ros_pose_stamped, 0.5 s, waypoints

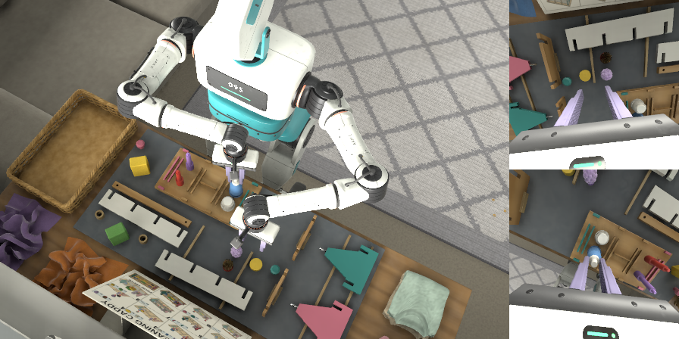R 305 90 130, -1 0 -100, 33 -95 0, 24. L 461 240 128, 0 0 -100, 4 -100 0, 53. Base. Camera 904 443 1583, -40 -20 -89, -49 87 3
right_pose: {position: {x: 0.3046, y: 0.0902, z: 0.1304}, orientation: {x: -0.986, y: -0.166, z: 0.003, w: 0.001}}
right_gripper: {position: 0.0243}
left_pose: {position: {x: 0.4605, y: 0.2400, z: 0.1282}, orientation: {x: 1.000, y: 0.018, z: 0.001, w: 0.002}}
left_gripper: {position: 0.0534}
base: {forward: 0.0000, left: 0.0000, turn_left: 0.000}

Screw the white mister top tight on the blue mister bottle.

right_pose: {position: {x: 0.3045, y: 0.0902, z: 0.1264}, orientation: {x: -0.986, y: -0.165, z: 0.002, w: 0.002}}
right_gripper: {position: 0.0003}
left_pose: {position: {x: 0.4605, y: 0.2400, z: 0.1281}, orientation: {x: 1.000, y: 0.018, z: 0.001, w: 0.002}}
base: {forward: -0.0001, left: 0.0000, turn_left: 0.000}
